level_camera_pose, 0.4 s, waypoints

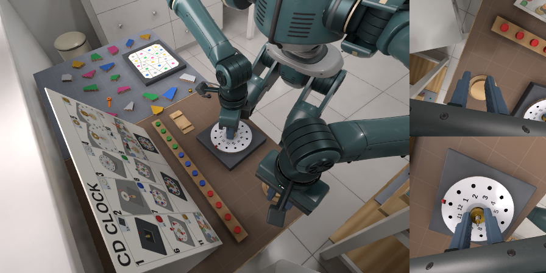R 43 523 393, 1 100 0, 25 0 97, 21. L 126 475 170, 0 100 -1, -71 0 70, 25. Base. Camera 1332, -5 81 58, 100 6 0
R511631348501600500525500597021 L532619293500600499429500570025 B500500500

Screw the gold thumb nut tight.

R511631348500600501570499571011
